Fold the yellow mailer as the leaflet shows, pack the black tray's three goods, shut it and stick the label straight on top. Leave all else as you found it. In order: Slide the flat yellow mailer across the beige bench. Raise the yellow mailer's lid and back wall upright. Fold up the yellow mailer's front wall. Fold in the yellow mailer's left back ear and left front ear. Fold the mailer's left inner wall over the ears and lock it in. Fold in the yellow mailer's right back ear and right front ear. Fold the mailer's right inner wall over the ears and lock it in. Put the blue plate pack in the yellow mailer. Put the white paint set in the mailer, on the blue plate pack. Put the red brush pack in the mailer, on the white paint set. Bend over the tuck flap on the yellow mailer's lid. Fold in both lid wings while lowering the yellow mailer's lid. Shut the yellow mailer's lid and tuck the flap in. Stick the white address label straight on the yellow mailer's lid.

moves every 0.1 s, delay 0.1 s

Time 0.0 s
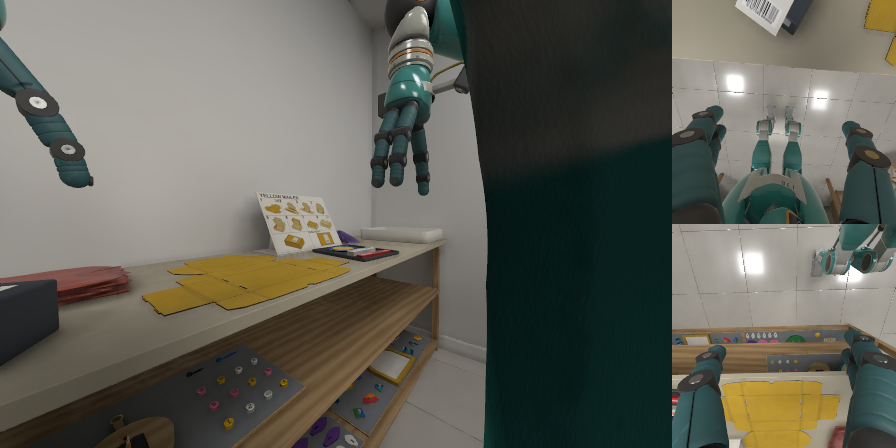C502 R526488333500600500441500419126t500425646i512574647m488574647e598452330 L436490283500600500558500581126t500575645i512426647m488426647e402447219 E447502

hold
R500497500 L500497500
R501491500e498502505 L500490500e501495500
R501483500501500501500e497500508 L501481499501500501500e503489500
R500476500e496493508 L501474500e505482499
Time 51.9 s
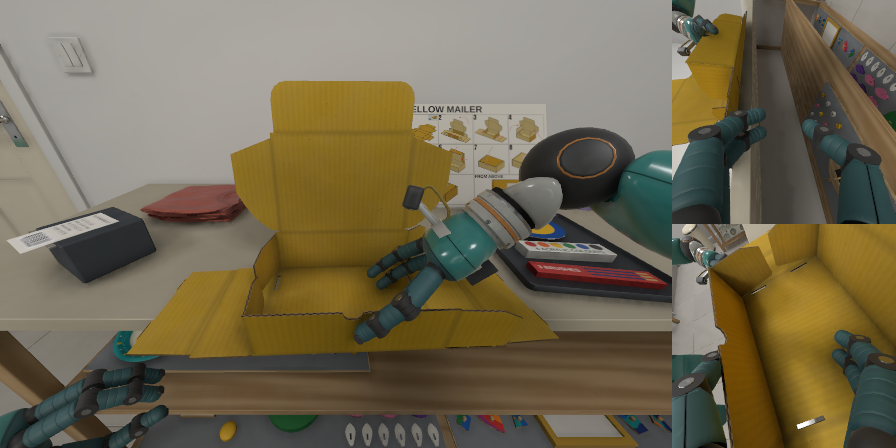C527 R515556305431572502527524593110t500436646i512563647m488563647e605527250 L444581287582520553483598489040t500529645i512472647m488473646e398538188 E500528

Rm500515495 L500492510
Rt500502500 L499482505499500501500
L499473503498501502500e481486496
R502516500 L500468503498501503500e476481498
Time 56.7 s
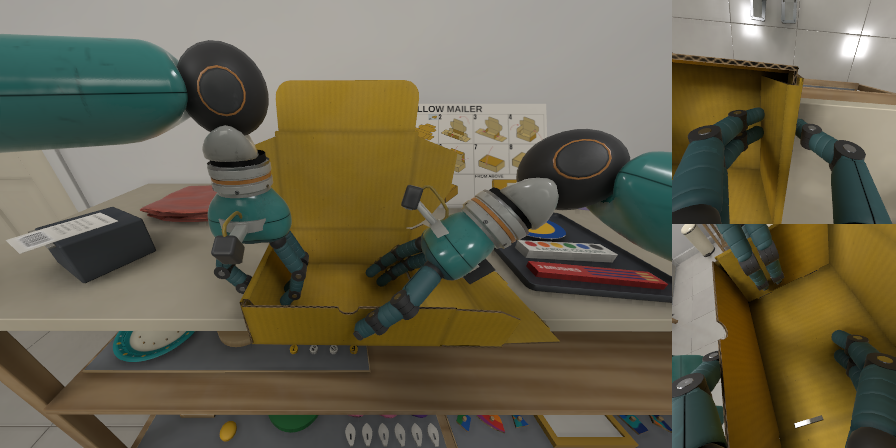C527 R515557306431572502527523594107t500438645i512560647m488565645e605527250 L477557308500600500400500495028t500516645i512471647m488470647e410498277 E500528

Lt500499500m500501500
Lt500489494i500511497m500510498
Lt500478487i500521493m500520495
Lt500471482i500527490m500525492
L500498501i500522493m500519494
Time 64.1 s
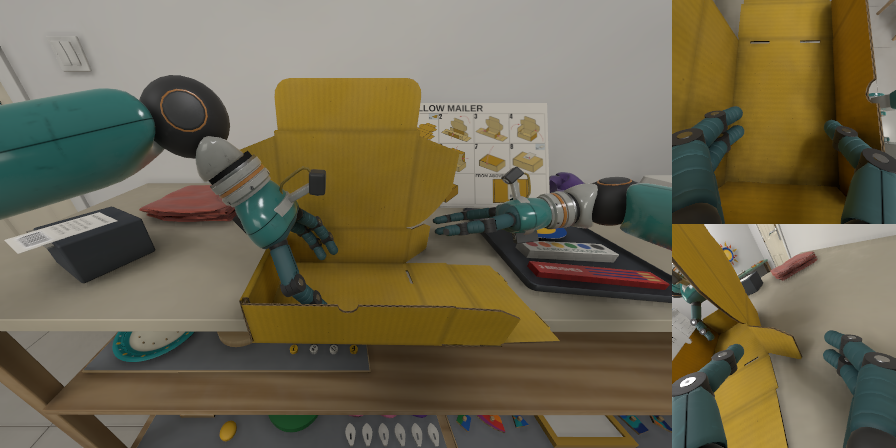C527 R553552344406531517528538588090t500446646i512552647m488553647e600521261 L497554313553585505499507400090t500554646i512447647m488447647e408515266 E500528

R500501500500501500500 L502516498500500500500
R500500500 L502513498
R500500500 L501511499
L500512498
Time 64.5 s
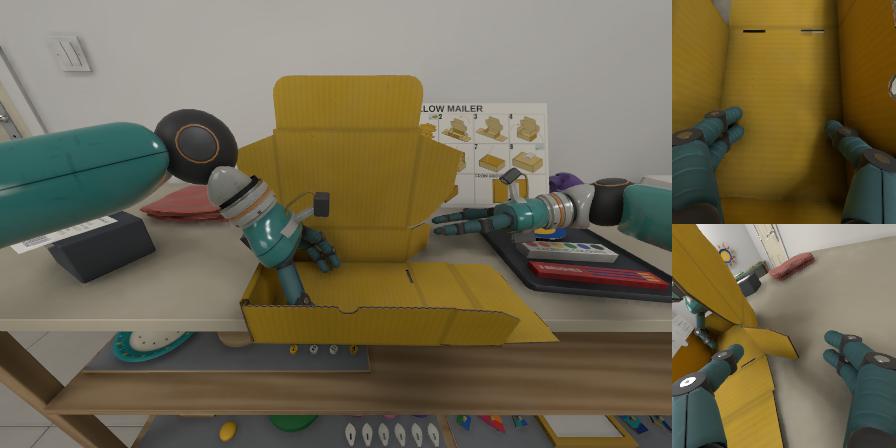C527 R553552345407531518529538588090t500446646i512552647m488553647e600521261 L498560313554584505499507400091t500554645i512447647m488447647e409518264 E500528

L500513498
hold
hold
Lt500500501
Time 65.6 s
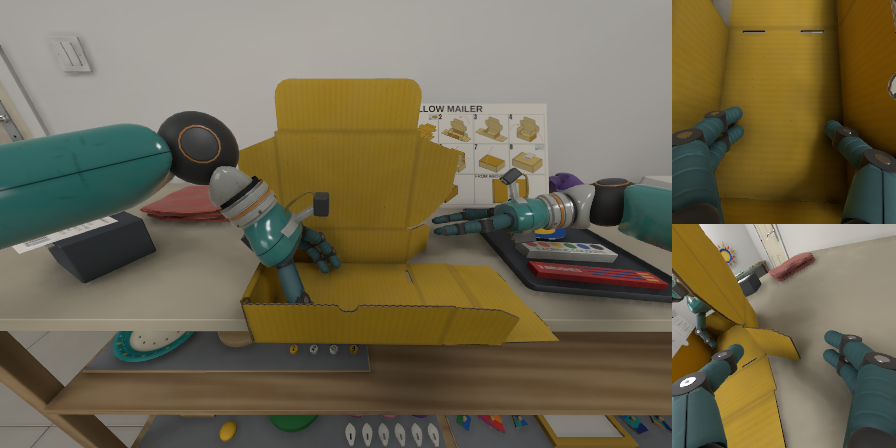C527 R553552345407531518529538588090t500446646i512552647m488553647e600521261 L498560313554584504499505400091t500554645i512447647m488447647e409518265 E500528

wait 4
Lm500502500
L500514497t500501500
Lt500501500
Lt500501500
Lm500503501
hold
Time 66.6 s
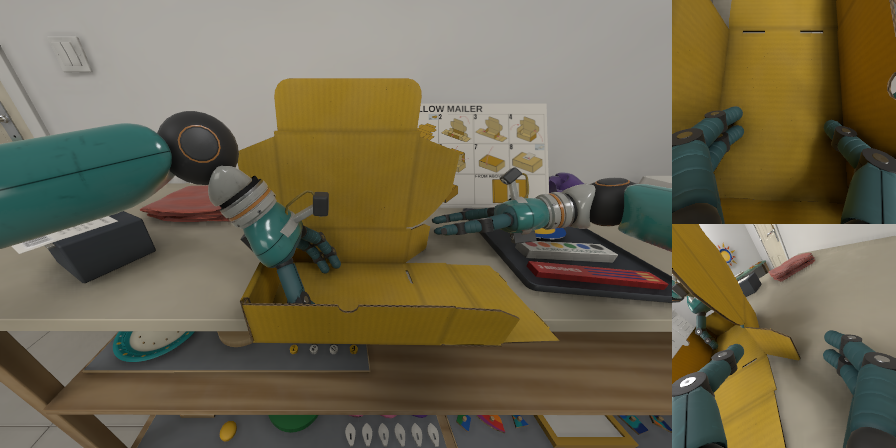C527 R553552345407531518529538588090t500446646i512552647m488553647e600521261 L498560313554584503499505400090t500554645i512447647m488446646e409518265 E500528

R497500502500499501500
R488500502500497502500
R480501502500495503500
R475501500500494504500
R475501497501493505500
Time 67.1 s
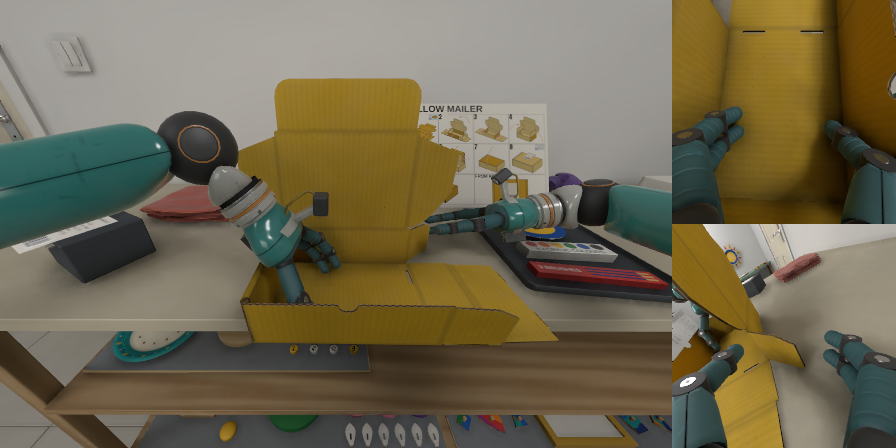C527 R548552345405528514524539589090t500446646i512552647m488553647e596520264 L498560313554584504499505400090t500554645i512447647m488447647e409518265 E500528

R482501493501493504500
R491500489500494503500t500494500i500507500m500506500
R500501485500495502500t500485500i500515500m500515500
R506501482500496501500t500483501i500516501m500516501e512506487
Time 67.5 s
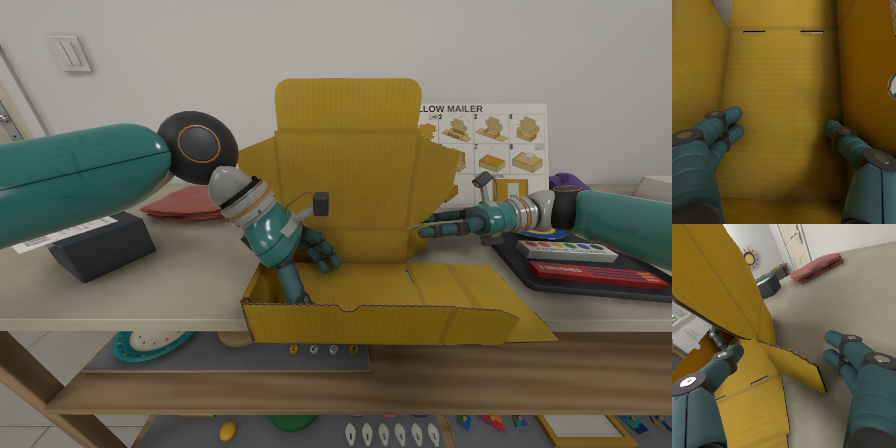C527 R540552341403522504513540591092t500445646i512553647m488554647e591521267 L498560313554584504499505400091t500554645i512447647m488447647e409518264 E500528

R509499482i500513500m500513500e517508482 Lm500503501
R509499481t500493499i500509499m500508499e516510479 Lm500504500
R507499480t500496499m500504499e515511478
R505499479m500503500
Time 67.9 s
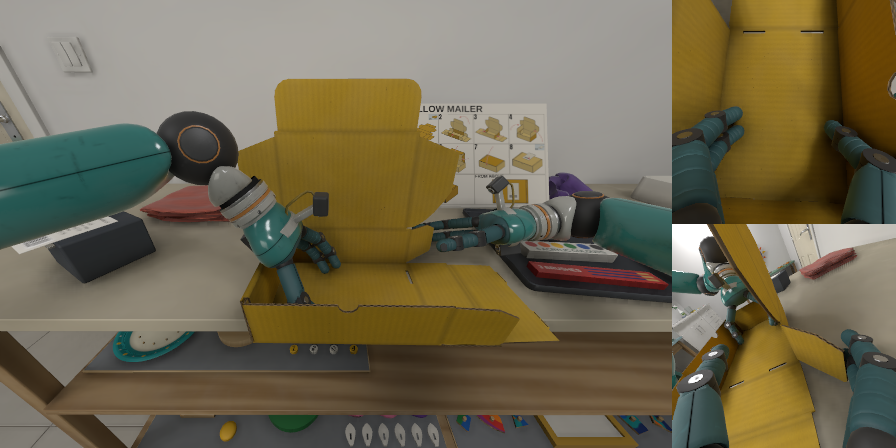C527 R543552333402522501510540591126t500428647i512572647m488572647e598524259 L498560313554584504499505400091t500554645i512447647m488447647e409518264 E500528

R503499477m500501500 Lt500500501
R500498476 L500514497
R498498474
R497498472 Lm500504501
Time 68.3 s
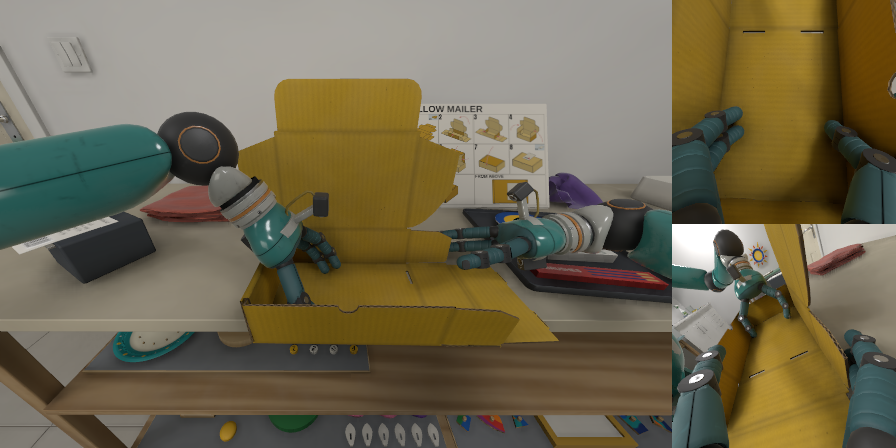C527 R544551323402522501510540591126t500425646i512574647m488575646e604529248 L498560313554584504499505400091t500554645i512447647m488447646e409518264 E500528

R496499472501499501500
R497501474503499501500m500498501
R498504479506499500500
R500507485510498500500
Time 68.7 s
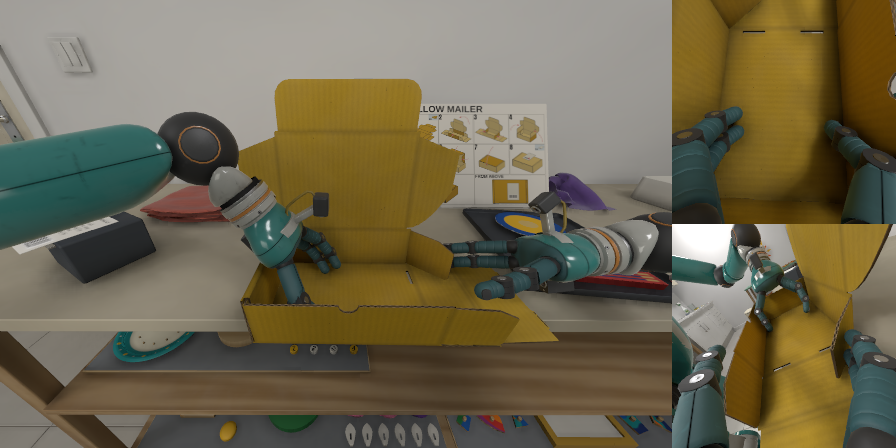C527 R543550310402521501509538592126t500425646i512574646m488576646e608533236 L498560313554584504499505400091t500554645i512447647m488447646e409518264 E500528

R501509491514496500500
R502511496517496500500t500507500
R502512500517496500500t500511501i500498501
R501510504515497500500t500505502i500494503m500495502
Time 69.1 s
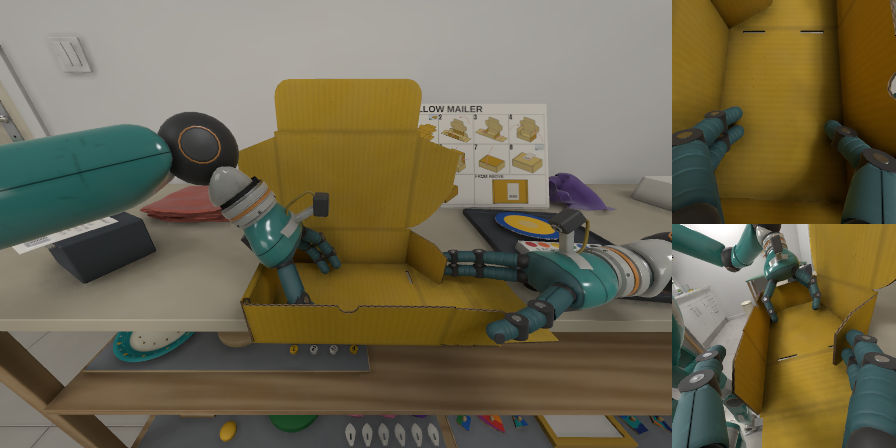C527 R543554305402521501505518598126t500426646i512575646m488574647e607536231 L498560313554584504499505400091t500554645i512447647m488447646e409518264 E500528

R501507507511498499500
R500505508506498499500t500500501i500493502m500494501
R499502510503499500500
R499501512
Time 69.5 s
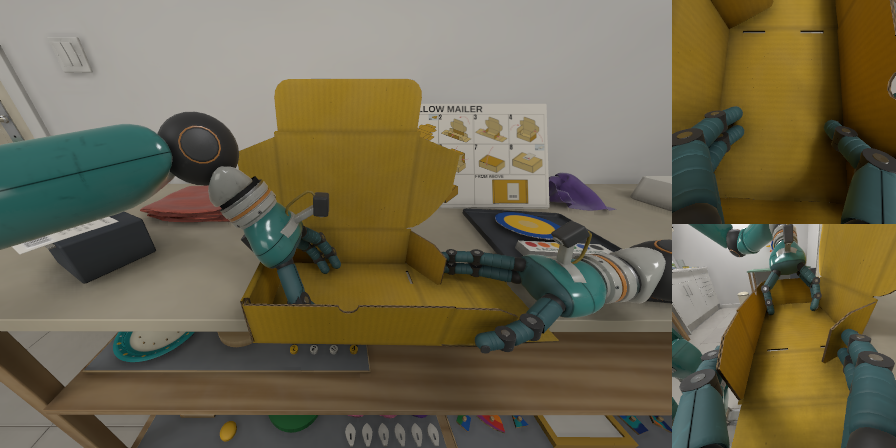C527 R544557307402521501501501600122t500431648i512571648m488570648e605536233 L498560313554584504499505400091t500554646i512447647m488447647e409518264 E500528

R499501512t500502500i500498500m500499500
R499500511t500501500 Lm500505501
R499500511
R499500511t500504501
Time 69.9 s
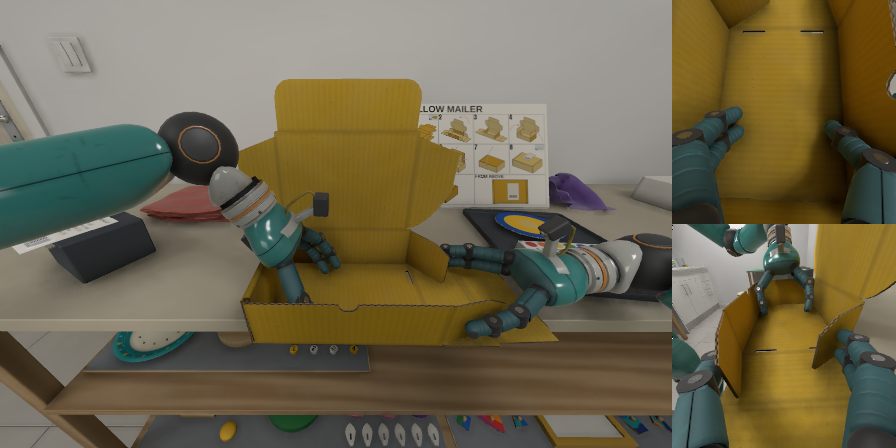C527 R543557312402521501501500600118t500431647i512567648m488567648e603536238 L498560313554584504499505400090t500554646i512447647m488447647e409518265 E500528

R499501508t500505501m500499500
R497501506
R497501504i500499500
R497501502
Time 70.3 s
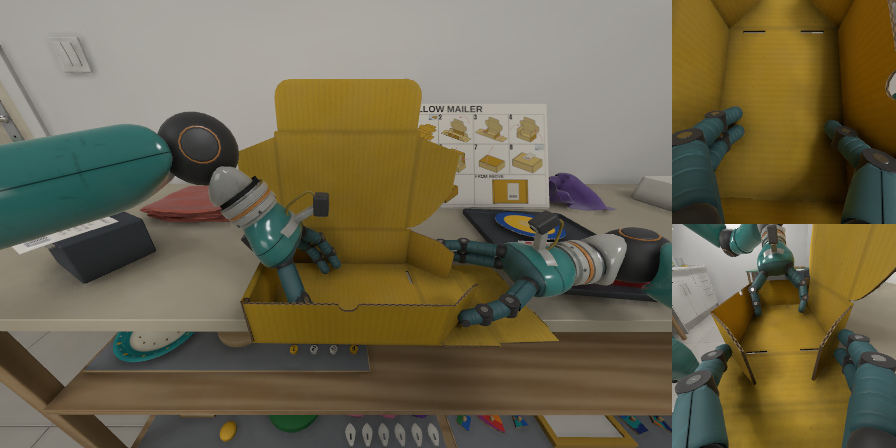C527 R543557315402521501501500600118t500432647i512567648m488566649e602535241 L498560313554584504499505400091t500554646i512447647m488447647e409518264 E500528

R496501501i500498500m500499500
R495501501
R495501501
R494501501t500503500i500497500
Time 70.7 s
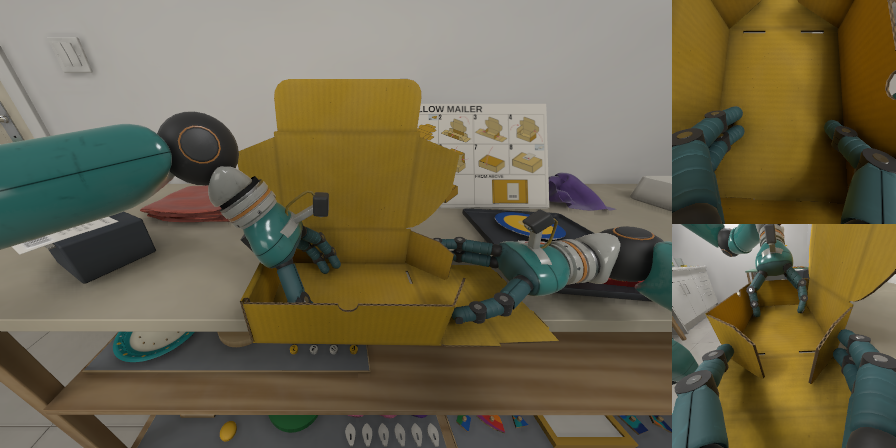C527 R542557316402521501501500600115t500434647i512567648m488565649e601535242 L498560313554584504499505400091t500554646i512447647m488447647e409518264 E500528

R493501501
R490500500m500499499
R485500500t500502500i500497500
R480501500t500502500i500496501m500498500
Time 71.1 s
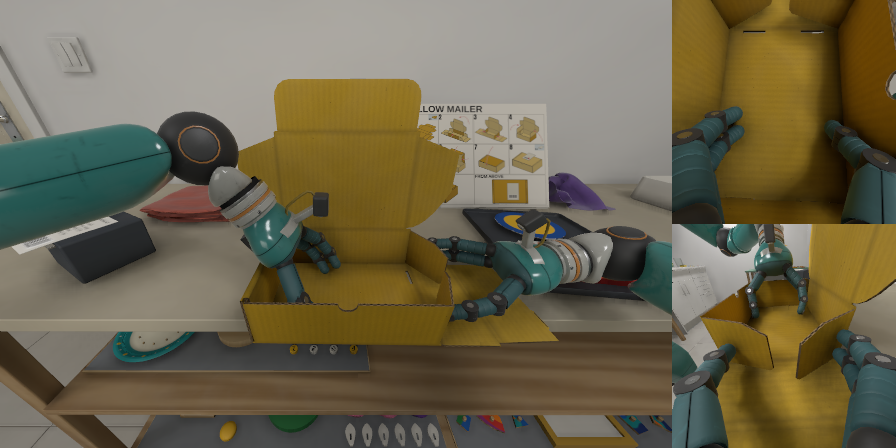C527 R540557316402521501501500600112t500436647i512566647m488564649e600535242 L498560313554584504499505400091t500554646i512447647m488447647e409518264 E500528

R474501500t500503500i500495501m500497500 Lt500499500
R469500500t500504500i500492501m500496500e491504503
R468500500t500505500i500493501m500496500
R474500501t500505500i500495500m500495500 Lt500500501
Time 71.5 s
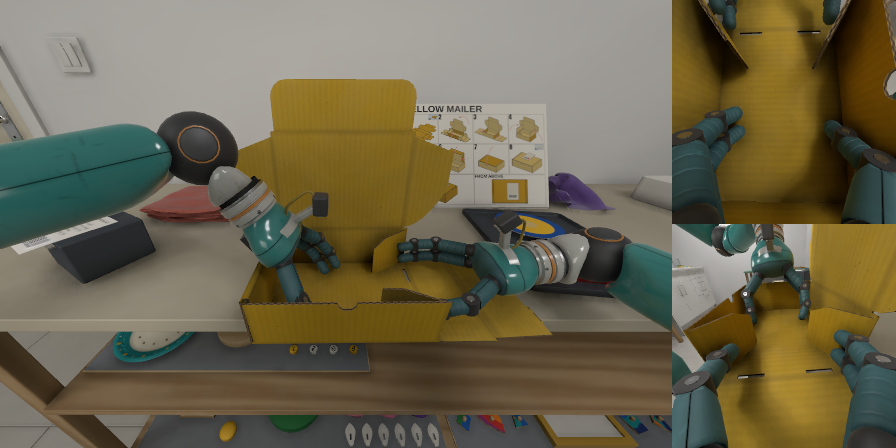C527 R530557316402521501501500600103t500441647i512561648m488561648e597537242 L498560313554584504499505400089t500553645i512447647m488448647e409518265 E500528

R481500501t500506500i500495500m500495500 Lm500503500
R490501501t500506500i500494500m500494500 Lt500500501
R503501500t500507500i500493500m500494500 Lt500501501
R517501500t500508499i500493500m500493500
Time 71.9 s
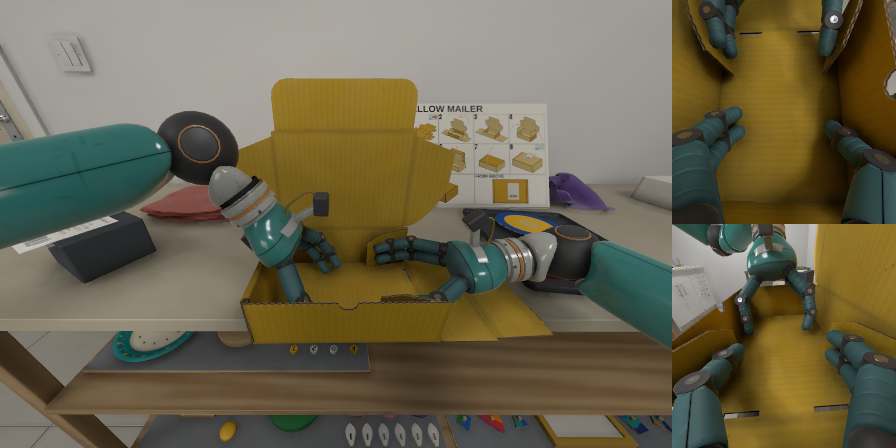C527 R521557316402521501501499600089t500448647i512554648m488554648e594538243 L498560313554584504499505400089t500553645i512447647m488448647e409518265 E500528

R528501500t500509499i500492500m500492500
R533501500t500509498i500492499m500491499 Lm500502501
R533501500t500509499i500492499m500491499
R528501501i500494499m500493499
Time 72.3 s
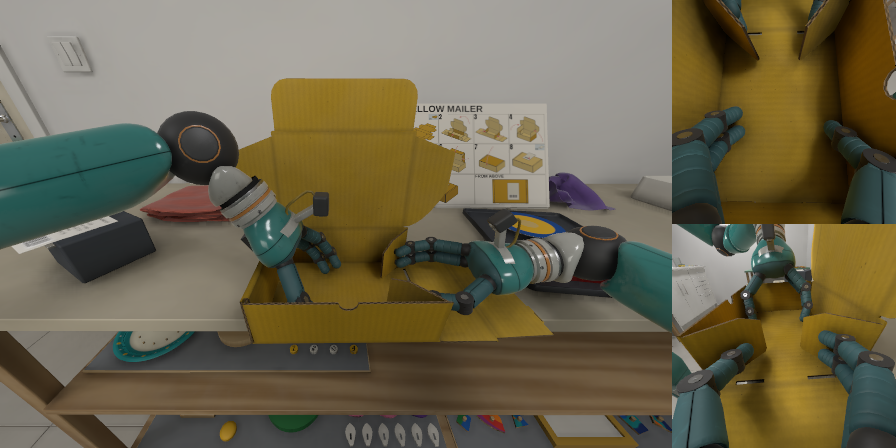C527 R532557316402521501501500600070t500458646i512545648m488545648e598537242 L498560313554584504498505400089t500553645i512447647m488448646e409518265 E500528

R520501501t500491500i500501499m500501499
R512500501t500484500i500511500m500511500 Lt500502501
Rt500484500i500513500m500513500
hold
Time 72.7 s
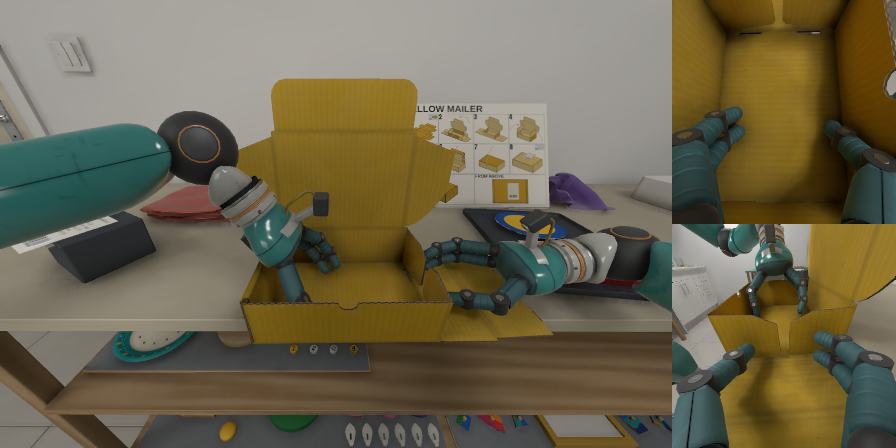C527 R541557316402521501501500600071t500455646i512543647m488543647e601535242 L498560313554584504499505400089t500553645i512447647m488448647e409518265 E500528

Lt500502501m500501500
hold
hold
R500500500 Lt500503501
hold
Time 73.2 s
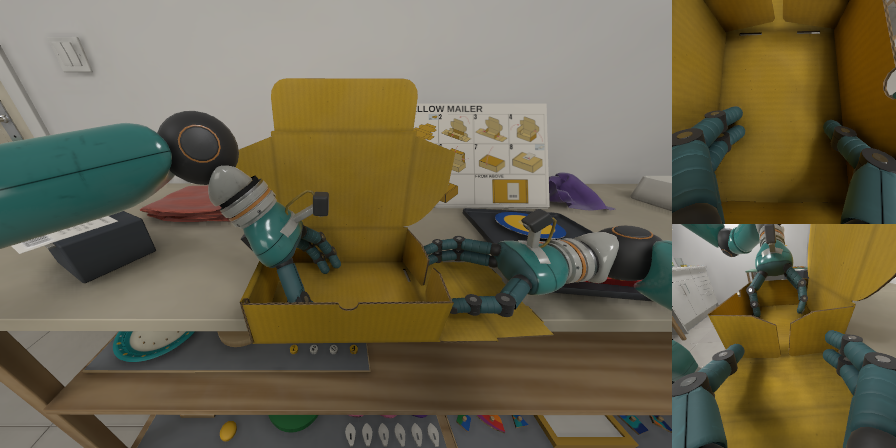C527 R541557316402521501501500600089t500446646i512553647m488552647e602535242 L498560313554584503498505400089t500553646i512447647m488448647e409518265 E500528

hold
hold
Lm500500501
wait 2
Lt500504500m500499500
hold
R500501500
R500502500
Lt500504500
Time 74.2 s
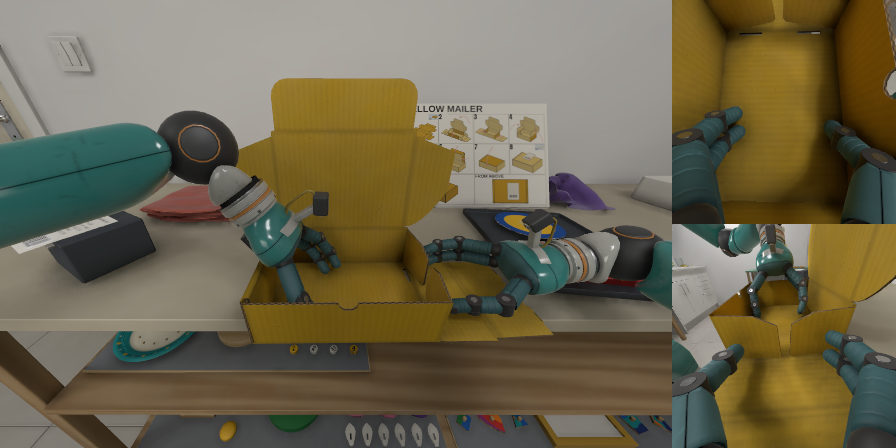C527 R541557316402521501501500600089t500446646i512553647m488553647e602535241 L498560313554584504498505400089t500554646i512447647m488448647e409518265 E500528

Lm500498500
hold
R501499500501500500500t500505500i500496500m500497500
R508495497506500498500t500513500i500488500m500489500
R518491492513500496500
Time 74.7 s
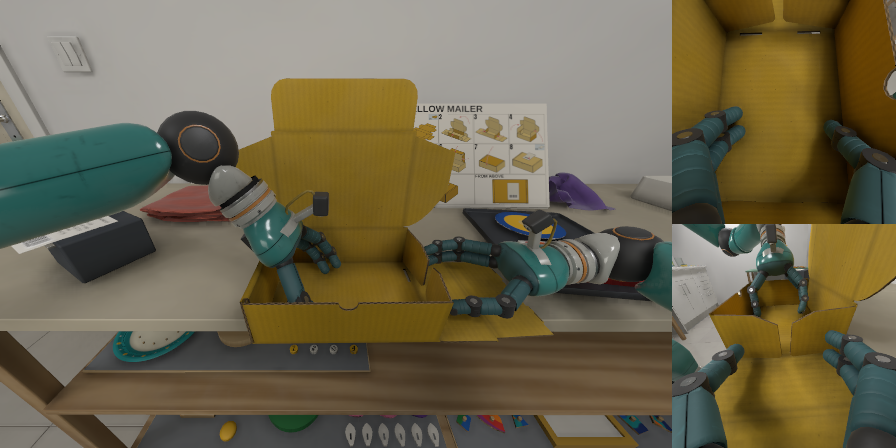C527 R541557315402521501501499600088t500447646i512552647m488552647e602535241 L498560313554584504498505400089t500554646i512447647m488448647e409518265 E500528

R526489484522500494500i500488500m500489500 Lm500497500
R531490477528501491500t500504500i500488500m500489500 Lm500497499
R531496472531502490500t500503500i500488500m500488500
R527502468532501490500t500505500i500494500m500489500 Lt500505500
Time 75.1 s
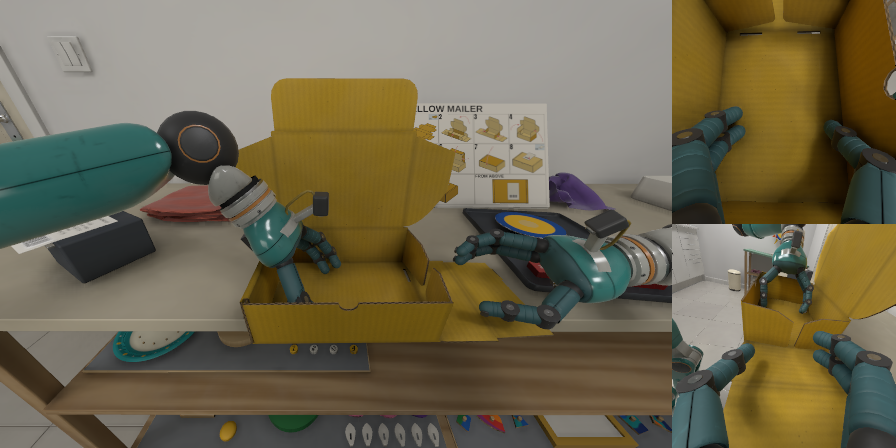C527 R552553309405528509500469595063t500459646i512538647m488539647e610535229 L498560313554584504498505400089t500554646i512447647m488448647e409518264 E500528

R523509466531501490500t500511500i500495500m500494500 Lm500497500
R519515466531502490500t500503499m500497499
R514519470531502490500t500513497i500487497m500489497
R510522475532502491500t500502500i500499500m500498500
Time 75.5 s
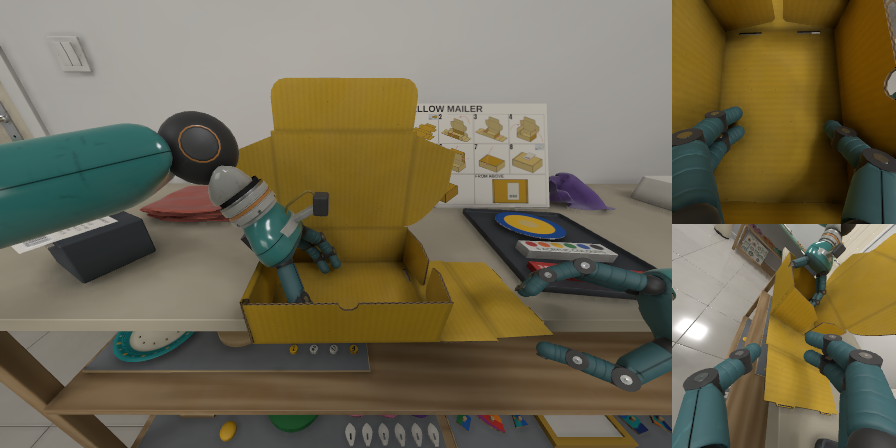C527 R562556295410534527494428569046t500467646i512530647m488530647e612537204 L498560313554584503498505400090t500554645i512447647m488447646e409518265 E500528

R506526482531502492500t500514497i500492498m500491498
R503530488529502493500t500499501i500504501m500504501 Lm500497501
R503534495524501495500t500499501
R504535500518501496500
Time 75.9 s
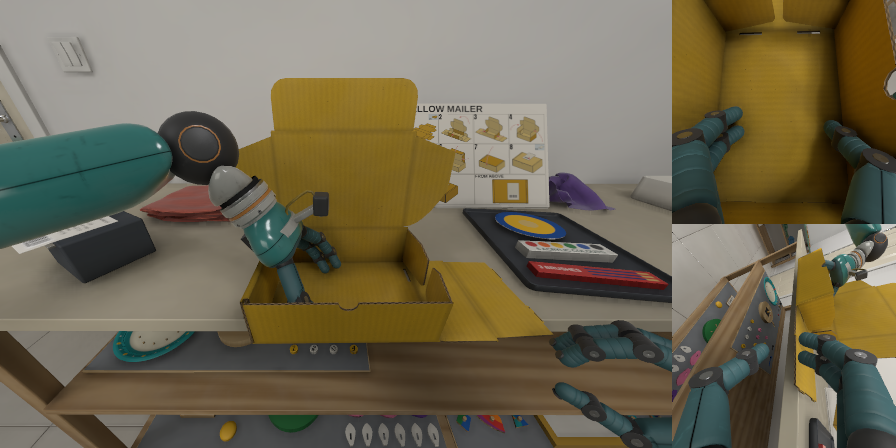C527 R565567286414527544485406529031t500476644i512524645m488523645e601542188 L498560313554584503498505400090t500554645i512447647m488447646e409518265 E500528

R505532507511501497500
R505527513505500498500t500499500 Lt500506500
R503519519502500499500 Lm500498500
R501511521
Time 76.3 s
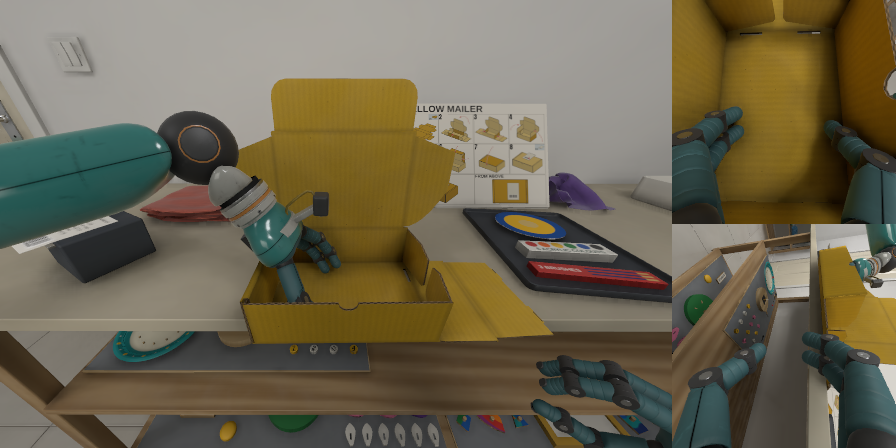C527 R567580289415521549482402511039t500471646i512528646m488528646e594546192 L498560313554584504499505400090t500554645i512447647m488447647e409518265 E500528

R500505518
R499500514
R499492508
R500482503499500499500
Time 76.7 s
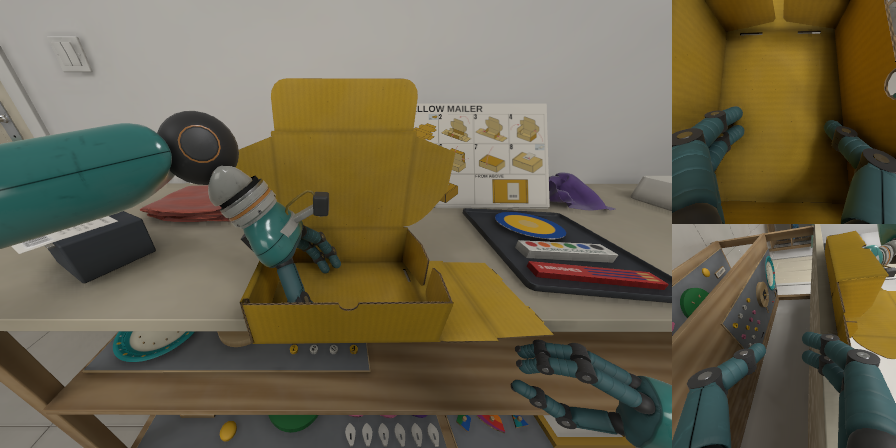C527 R567583296416521549482402510040t500471645i512528646m488528646e594547200 L498560313554584504499505400090t500554645i512447647m488447647e409518265 E500528

R501473501498499498500
R500467501498499497500
R497465502498498496500
R493465504497496496500
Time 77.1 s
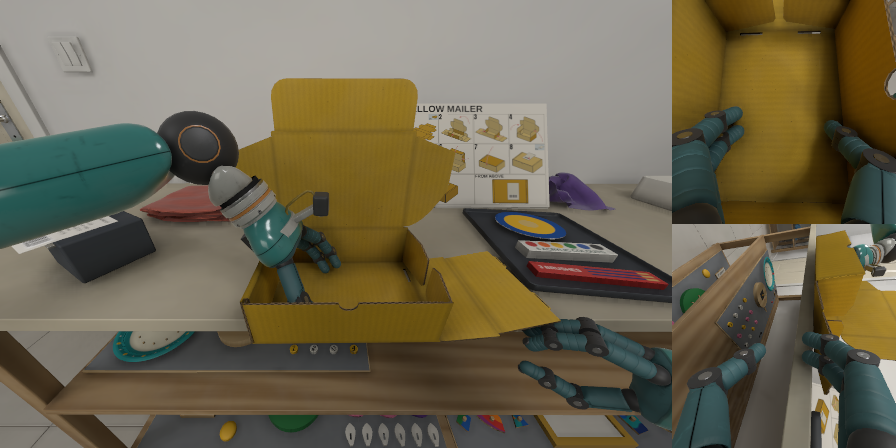C527 R567574297416524548479403512040t500471645i512528646m488528646e598545198 L498560313554584504499505400090t500554645i512447647m488447647e409518265 E500528

R490467507497493495500
R486470509497491494500
R483473513497489494500 Lm500499499
R480475518498487495500
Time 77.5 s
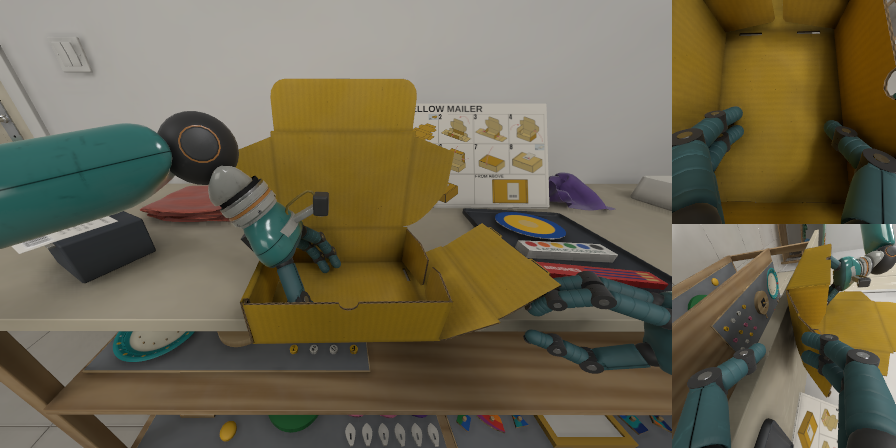C527 R563558299414534539469406514039t500471645i512527646m488528646e606541202 L498560313554584504499505400091t500554645i512447647m488446647e409518265 E500528

R478479521498487496500 L500515497
R477483522499487498500 L499515497m500501500
R475486521500487500500i500503501 Lm500501501
R475489520500488501500
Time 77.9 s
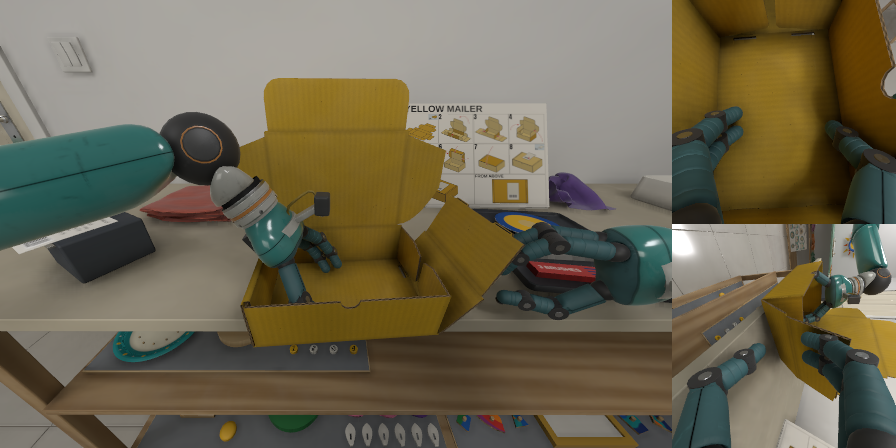C527 R554548307411540521461408509039t500471645i512526646m488528646e610537221 L498560313554584503499505400092t500555645i512447647m488446646e409518265 E500528

R475492517500489502500 Lm500501501
R477494514500491502500i500503501
R479496510500493497500 Lm500501501
R481498507499495490500 Lt500504501
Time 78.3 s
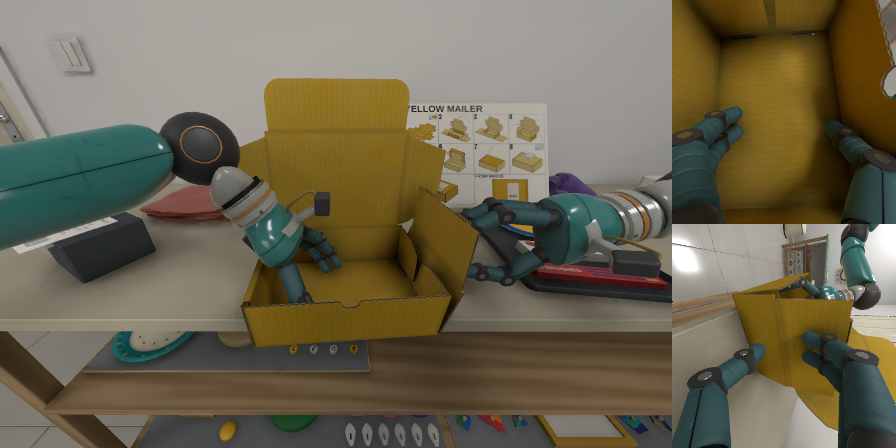C527 R543544313407537506463407502040t500471645i512527647m488528646e605535237 L498560313554584504499505400092t500555645i512447647m488446646e409518265 E500528

R484499505499497481500 Lm500502501
R486499503499499473500
R487501501499499468500
R487502501499500465500 Lt500498500i500502500
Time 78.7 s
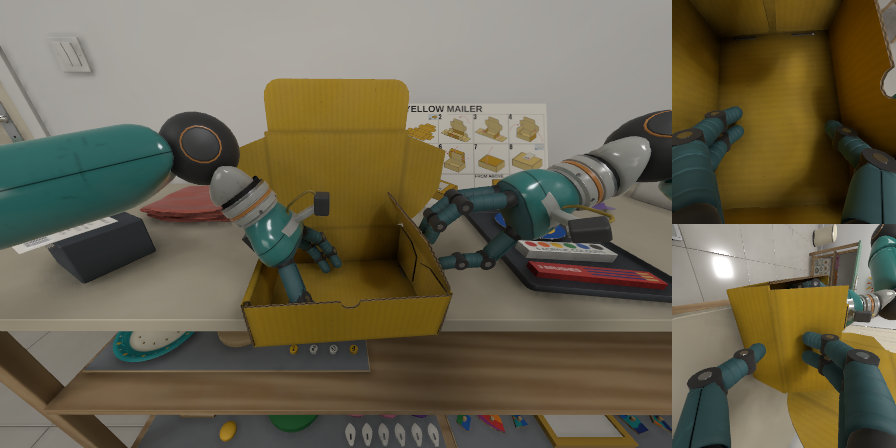C527 R536543315420561500439420500040t500471645i512528647m488528646e606528247 L498560313554584504499505400091t500555646i512447647m488446647e409518265 E500528

R489503501499501464500 Lt500493500i500506500m500506500
R490503501499501464500 Lt500488500i500509500m500509500
R492503501499500467500i500502500e479470540
R493505501500500471500e481465537 Lt500492501i500502501m500508501
